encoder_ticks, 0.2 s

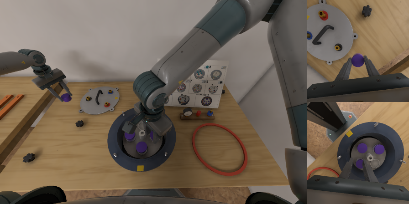R joints 119 6 -110 136 -81 59 -10, 327 15 163, 0 0 -100, 73 68 1, 38. L joints 104 65 -119 81 -82 75 -107, 607 569 88, 1 0 -100, -86 52 0, 47. Torso joints 642. Base. Camera 132 6 604, 65 1 -76, 2 -100 0
3398,2111,797,3598,1128,2714,1935,38,3229,2783,699,2975,1114,2896,835,47,642,0,0,2048

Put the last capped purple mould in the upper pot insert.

3407,2266,742,3632,1121,2733,1841,38,3278,2791,700,3140,1093,2930,978,38,642,0,0,2048
